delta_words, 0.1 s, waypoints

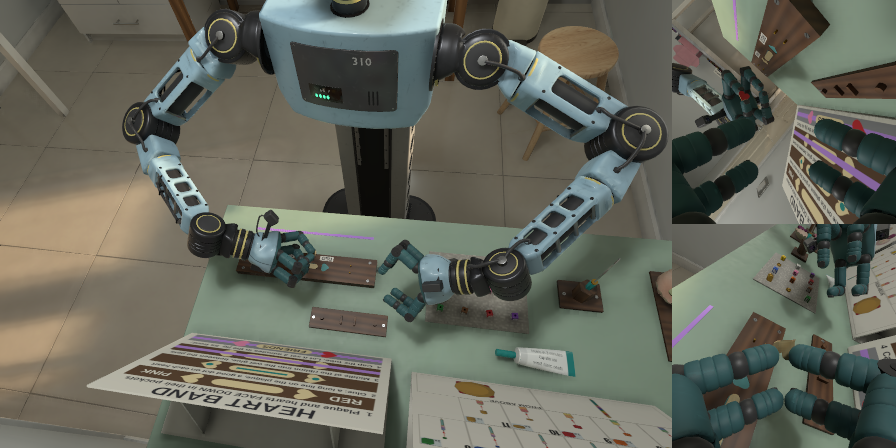R -123 778 369, 91 40 -12, 7 -43 -90, 6, tips 19 -11 110, 19 11 109, -19 8 108, -19 -8 109. L 9 749 310, -91 39 15, 15 63 -77, 39, tips 19 28 112, 19 -27 112, -19 -27 112, -19 27 113. Base. Camera 862, -9 86 50, 99 10 0

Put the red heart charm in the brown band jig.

R left 6 down 10 away 4 ccw 3 tipleft 24 close 2t500501500i500498499m500500500r500500500 L right 110 down 10 near 50 tipnear 16 cw 9 tipright 19 open 2t500501500i500499500m500498501r500501500 B500500499
